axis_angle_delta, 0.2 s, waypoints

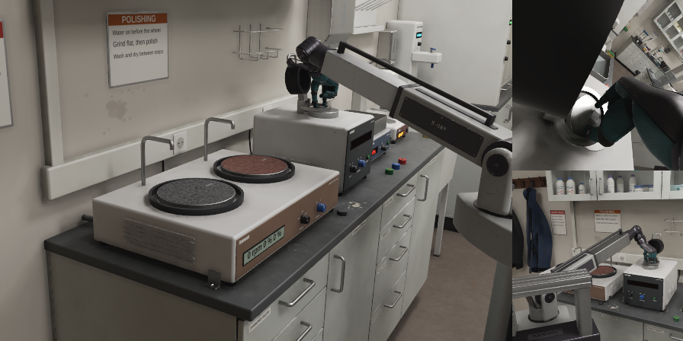R 283 -737 277, -1 1 -100, -82 -57 0, 20, tips 15 18 122, 15 71 123, 6 34 81, -8 30 75, -18 31 65. Camera 1040 1168 661, -25 -92 -30, -97 26 3

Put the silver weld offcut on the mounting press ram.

position: 0.0 0.0 0.0; rotation: 0.72 0.05 0.69 0.4; gripper: 1.7; thumb: 0.0 0.4 0.0; index: 0.0 -0.3 0.0; middle: 0.0 0.2 0.5; ring: 0.0 0.1 0.3; little: 0.0 0.1 0.6
